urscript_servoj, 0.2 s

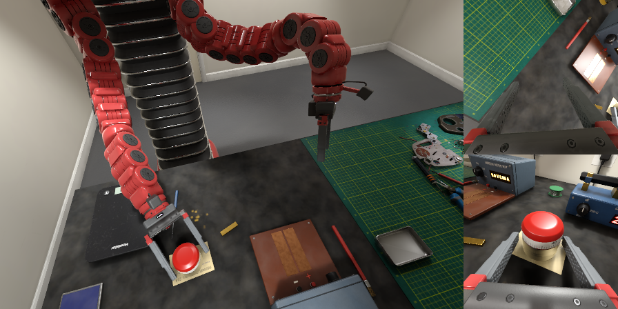R joints -33 12 13 10 62 -5 136, 799 38 816, 84 38 -39, 42 -91 0, 80. L joints 7 15 28 17 57 -33 -153, 647 449 917, 44 -5 -89, 67 -65 37, 80. Torso joints 693. Camera 962 133 1356, -64 12 -76, 25 97 -5
servoj([-0.5798, 0.2093, 0.2238, 0.1729, 1.0780, -0.0933, 2.3699]) # right
rq_move(1) # right
servoj([0.1148, 0.2661, 0.4872, 0.2998, 1.0022, -0.5739, -2.6739]) # left
rq_move(1) # left
set_torso([0.693])

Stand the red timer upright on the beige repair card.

servoj([-0.6349, 0.1939, 0.2669, 0.1876, 1.0768, -0.1010, 2.4591]) # right
servoj([0.1149, 0.2658, 0.4874, 0.3003, 1.0025, -0.5739, -2.6729]) # left
